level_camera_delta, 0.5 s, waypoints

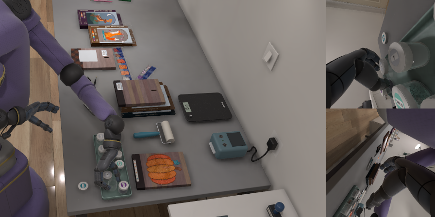R -251 1038 945, 91 41 2, -2 -1 100, 83, tips 17 -11 104, 26 92 107, 7 92 107. L -8 1111 743, 51 70 -50, 69 2 72, 35, tips 17 -14 106, 26 -64 107, 7 -64 107. Camera 1144, 11 69 71, 99 -15 0

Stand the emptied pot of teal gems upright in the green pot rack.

Rt500500500i500500500m500500500 L497461504500500500526t500512500i500485500m500485500
